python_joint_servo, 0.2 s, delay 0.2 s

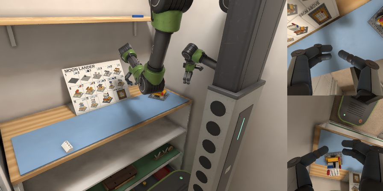R joints -16 -30 138 -40 -99 -108, 287 -236 172, 0 0 -100, -40 92 0, 30, tips 0 -24 129, 12 23 130, -12 23 130. L joints -15 11 99 36 -111 84, 507 57 156, 14 5 -99, -51 -85 -12, 13, tips 0 16 130, 12 -15 131, -12 -15 130. Torso joints 725. Base. Camera -396 727 626, 69 -58 -44, -63 -77 3
right.servo_j([-0.273, -0.515, 2.413, -0.700, -1.733, -1.882])
right.gripper.move(0.030)
right.move_thumb(0.000, -0.024, 0.129)
right.move_index(0.012, 0.023, 0.130)
right.move_middle(-0.012, 0.023, 0.130)
left.servo_j([-0.259, 0.194, 1.719, 0.628, -1.931, 1.472])
left.gripper.move(0.013)
left.move_thumb(0.000, 0.016, 0.130)
left.move_index(0.012, -0.015, 0.131)
left.move_middle(-0.012, -0.015, 0.130)
torso.move(0.725)
base.move(0.000, 0.000, 0.000)

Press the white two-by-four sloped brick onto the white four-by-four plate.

right.servo_j([-0.275, -0.514, 2.412, -0.701, -1.734, -1.882])
right.move_thumb(0.000, -0.025, 0.129)
left.servo_j([0.106, 0.132, 1.720, 0.659, -1.928, 1.457])
left.move_index(0.012, -0.014, 0.131)
left.move_middle(-0.012, -0.015, 0.131)
